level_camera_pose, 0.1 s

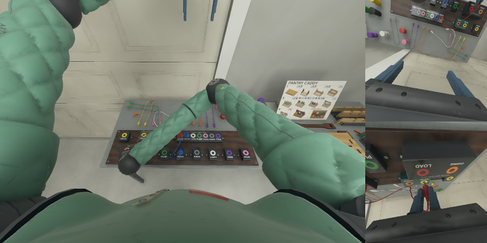R -256 677 297, -17 72 68, -97 0 -25, 13. L 72 183 701, 0 100 0, -100 0 0, 110. Base. Head 0 54. Camera 817, 0 82 58, 100 0 0
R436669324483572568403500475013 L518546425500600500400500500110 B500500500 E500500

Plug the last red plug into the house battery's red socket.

R436670324483571568403500475000
